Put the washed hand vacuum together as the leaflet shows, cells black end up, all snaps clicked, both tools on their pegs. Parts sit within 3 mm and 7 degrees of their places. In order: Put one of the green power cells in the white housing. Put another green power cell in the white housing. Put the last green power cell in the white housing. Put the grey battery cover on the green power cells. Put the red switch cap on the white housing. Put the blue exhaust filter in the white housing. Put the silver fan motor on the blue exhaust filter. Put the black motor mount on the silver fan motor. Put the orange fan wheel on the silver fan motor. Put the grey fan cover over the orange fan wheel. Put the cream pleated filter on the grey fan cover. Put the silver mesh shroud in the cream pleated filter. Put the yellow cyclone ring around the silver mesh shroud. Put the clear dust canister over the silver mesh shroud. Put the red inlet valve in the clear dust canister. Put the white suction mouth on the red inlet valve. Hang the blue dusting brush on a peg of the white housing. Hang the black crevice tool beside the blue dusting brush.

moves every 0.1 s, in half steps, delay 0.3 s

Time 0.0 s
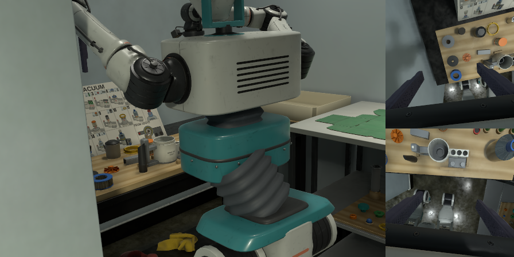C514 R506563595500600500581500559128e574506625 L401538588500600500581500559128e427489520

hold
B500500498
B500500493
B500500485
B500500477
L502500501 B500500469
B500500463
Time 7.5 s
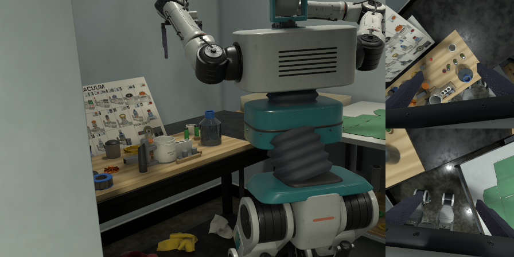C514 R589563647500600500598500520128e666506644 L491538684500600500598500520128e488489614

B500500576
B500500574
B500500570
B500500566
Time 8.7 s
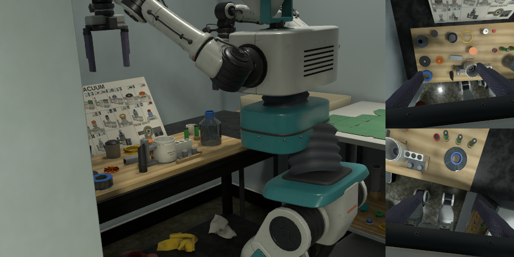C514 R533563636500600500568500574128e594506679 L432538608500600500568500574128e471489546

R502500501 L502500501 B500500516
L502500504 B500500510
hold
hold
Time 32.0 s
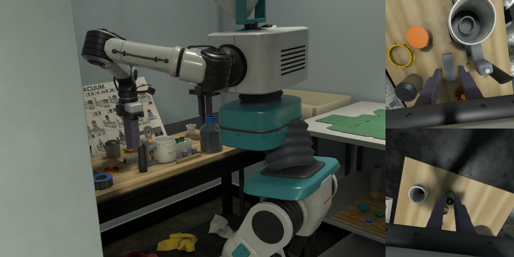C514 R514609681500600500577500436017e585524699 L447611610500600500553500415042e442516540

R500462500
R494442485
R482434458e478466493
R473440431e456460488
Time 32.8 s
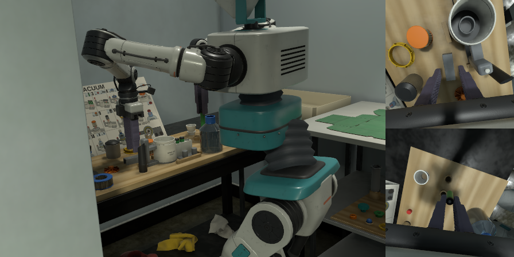C514 R509593667500600501577500436017e577515697 L447611610500600500553500415042e442516541

R461474401e423476462
R463478405e428476459
R468486411
R474502429
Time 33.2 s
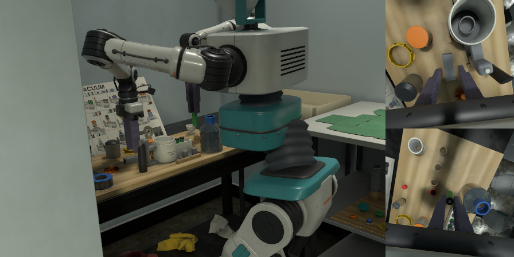C514 R501588648501600501577500436017e563510692 L447611610500600500553500415042e442516541

R483518456
R492522478
hold
hold
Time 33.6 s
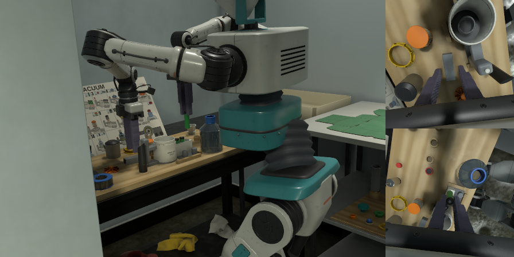C514 R495587630501600501577500436017e547507682 L447611610500600500553500415042e442516541

hold
hold
R500520500 L499522502
R500536500 L500542503500502500500e499518517
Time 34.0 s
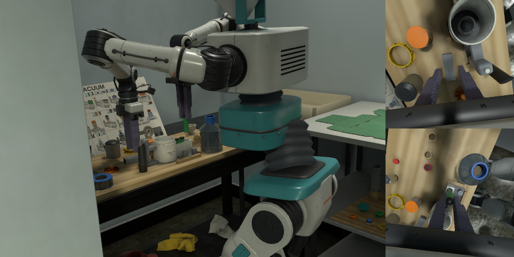C514 R494589629500600500577500436017e546508682 L447611610500600500553500415042e442516541

R500536500 L500546503e501514518
R500526500 L500536500e500512510
R500520500 L500518500e499510504
R500520500 L500506500e499506502
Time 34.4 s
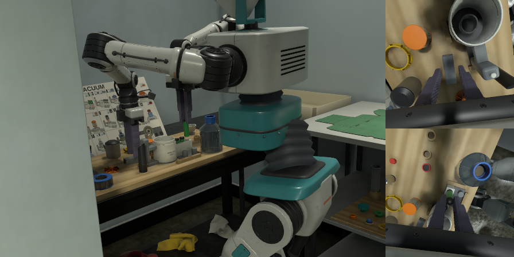C514 R494594629500600500577500436017e545511682 L447618611500600500552500414042e442519543

R500526500
R500534500
R500540500
R500538500
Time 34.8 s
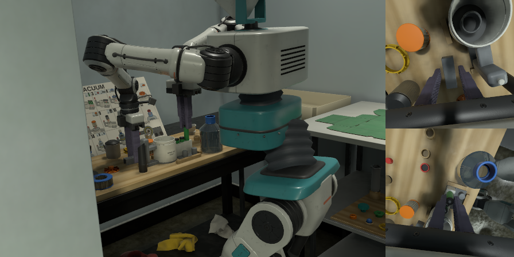C514 R494600629500600500577500436017e544513682 L447621611500600500552500415042e441520543

R500528500
R500518500
R500510500
hold
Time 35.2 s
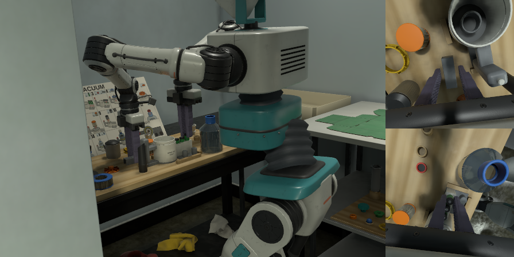C514 R494607629500600500577500436017e542517682 L447621611500600500552500415042e441520543

hold
R500504500500500500535 L500500500500500500460
L500500500500500500460
L499500502500500500460
hold
L500500500500500500466
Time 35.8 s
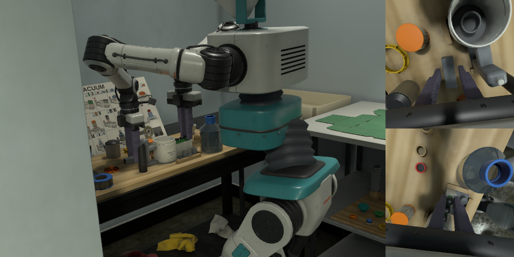C514 R494608629500600500577500436017e542518682 L447621611500600500552500415042e441520543

R500500500
R500496500
R500476500
R498454506500498500500
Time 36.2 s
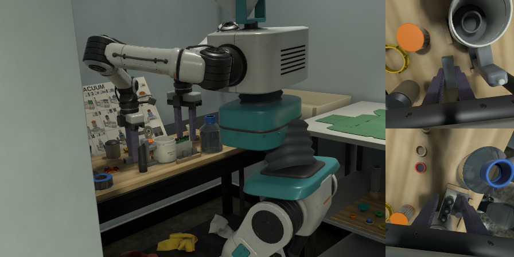C514 R494609629500600500577500436052e542518682 L447621611500600500552500415025e441520543

R481452531500490500500
R460462560500480500500 L500496500
R448484579500474500500 L500478500
R446504585500470500500 L502454501
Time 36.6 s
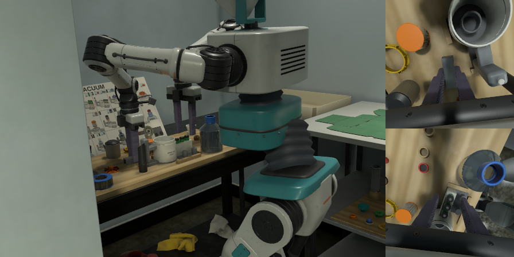C514 R493601632500600500579500439052e544515683 L447621611500600500552501415025e441520543

R445518587500470500500 L504430501
R445524587500472500500 L509414502e509456489
R445528587502470501500 L512404504e513448490
R446528585502470501500 L519406508498498499500
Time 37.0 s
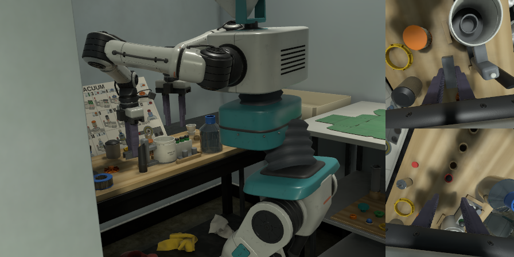C514 R481600650500600499590499457052e546519685 L447611611500600501552501415025e442516541

R452532574502474501500 L547436514498494499500
R460538560502480501500 L579468526498492499500
R475540539503486502500 L594488533499490502500e522476550
R485536519e491514493 L595496534500490500500e525478555
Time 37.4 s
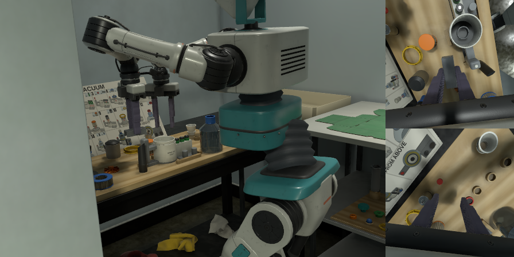C514 R470607668501600499597499477052e542526683 L453593613500600501554501416025e445506540

R493522505502498501500 L597498532501490498500e527482557
L594500533501490498500
R500500500 L585508528500490497500
L571516523500492497500
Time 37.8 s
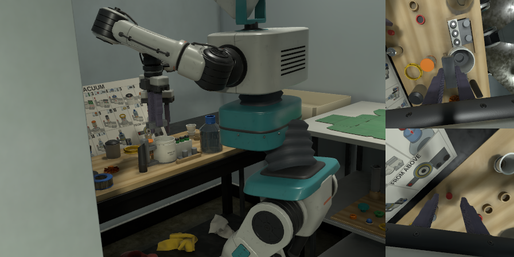C514 R466614673501600500599499483052e539530681 L474591620499600500560501420025e450501552

L546524516
L524526508500498500500
L510518503
hold
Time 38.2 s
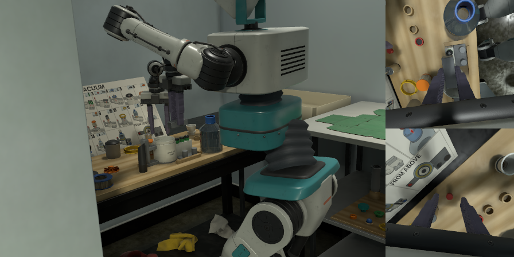C514 R466614673500600500599500483052e539530681 L489594625500600500564500423025e455502563

hold
hold
L497518500e500502503
L496534499e499508507
L498534499
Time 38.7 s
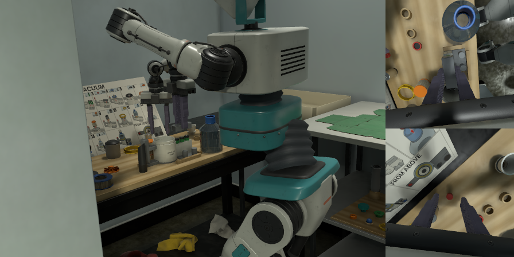C514 R466614673500600500599500483052e539530681 L490596625500600500565500424025e456503564

L500524500
L500520500
L500520500
L500522500
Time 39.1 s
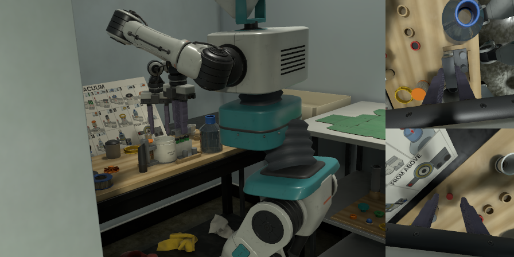C514 R466614673500600500599500483052e539530681 L490602625500600499565500424025e455505566

L500518500
L500510500
hold
hold
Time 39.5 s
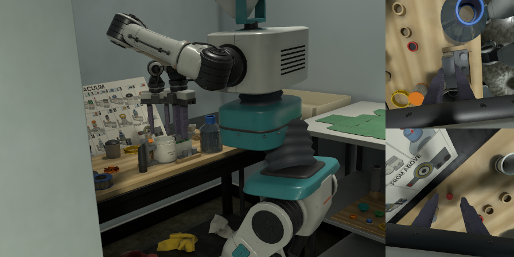C514 R466614673500600500599500483052e539530681 L490606625500600499565500424025e455507567

R500520500500500500482 L500510500500500500500
R500536500 L500514500
R500538500 L500518500
R499530502 L500522500
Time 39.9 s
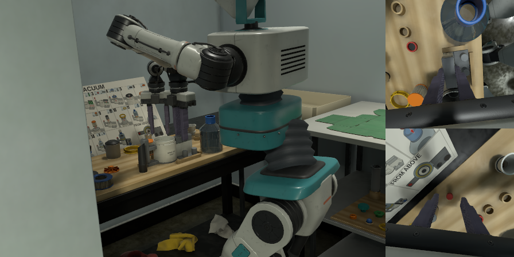C514 R466614673500600500599500483052e539531681 L490607625500600500565500424025e455507567

R499518502 L500522500
L500520500
L500514500
L500506500
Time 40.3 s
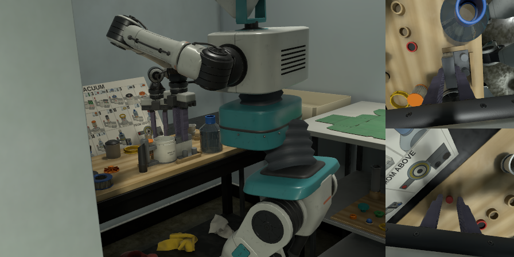C514 R466621673500600500599500483034e538534681 L490608625500600500565500424025e455508567

L500502500
L500500500
L500498500
hold
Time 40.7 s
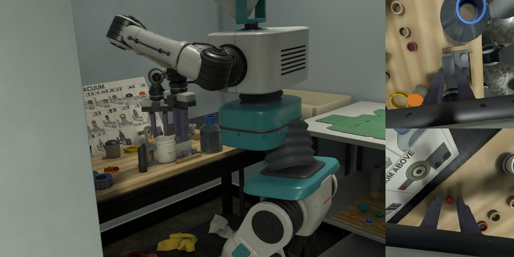C514 R466622673500600500599500483034e538534681 L490608625500600500565500424025e455508567

hold
R500500500500500500466 L500498500500500500510
hold
hold
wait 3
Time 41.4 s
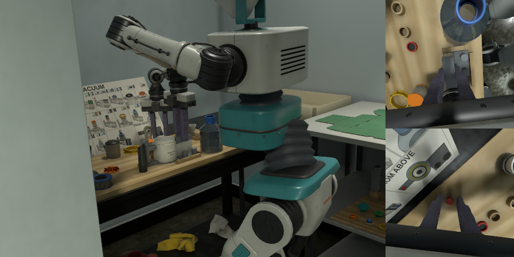C514 R466622674500600500599500483034e538534681 L490608625500600500565500424035e455508567

hold
hold
L500488500
L500466500e506476492
R500486497 L489448489500494500500
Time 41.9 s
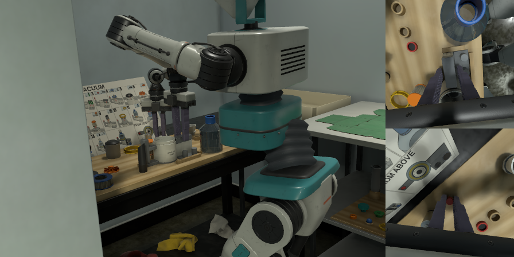C514 R466622673500600500599500483017e538534681 L490607625500600500565500424035e455508567

R500462497 L469440468500486500500
R499436489500496500500 L452446447500478500500
R497414478500494500500 L442460434498472499500e477474416
R496418454500488500500 L434472428498468499500e479480410
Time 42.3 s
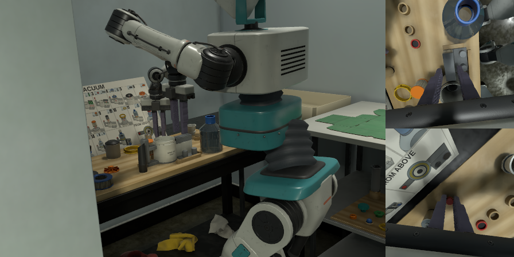C514 R466618673500600500599500483017e539532681 L487597622500600501569501427035e454502560

R493440424498480499500 L433478427499466502500
R491460401498474499500 L431484426499466502500
R490470393501470498500 L429492425498466499500
R488472392500470500500 L429498425498466499500e495508409
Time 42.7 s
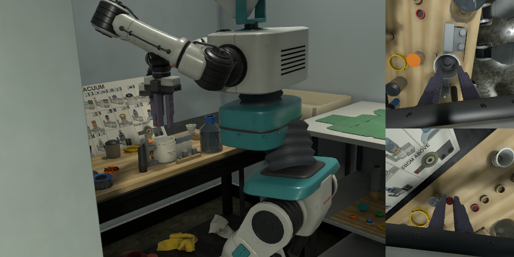C514 R465602663500600500600500493017e538523680 L473590607500600501584501445035e449497540

R490472393500472500500 L429502425499466502500e501508414
R491472394498472499500 L431502426499466502500e498528412
R490472393498472499500 L429506425497466500500e496544414
R488474392500472500500 L431518426497468500500e500552419
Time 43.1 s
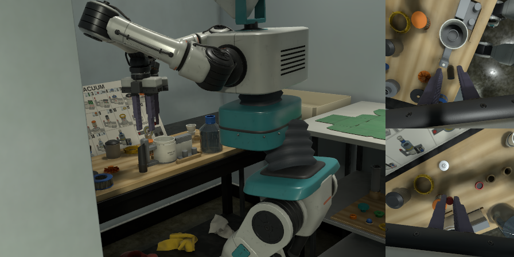C514 R463595639500600501599500515017e530520671 L457589591500600501595500469035e447499519

R490474393499472502500 L434530428499468502500e504554427
R490480399499472502500 L436540432499470502500e506556437
R490492406499474502500 L436546435499470502500e510556442
R492510425500480500500 L444550441499474502500e510546457
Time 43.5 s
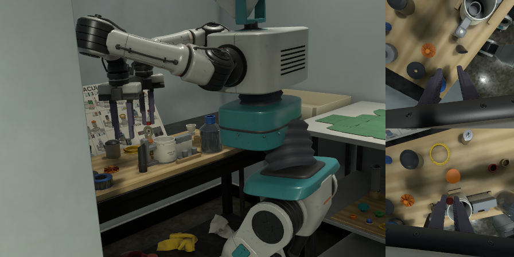C514 R460589616500600500593500536017e522517658 L442593574500600500600500494035e447511500

R496522454500488500500 L455552450500478500500
R499524479497494500500 L467548464500484500500
L479542481499490502500e501524493
R500502500500500500500 L492530494
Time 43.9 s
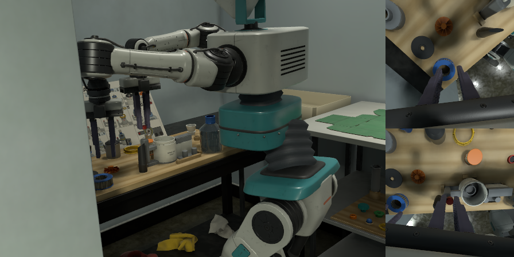C514 R459590599500600501587499550017e517518646 L430604561501600500599499514035e449521490

hold
R500500500 L500502500
hold
L500500500
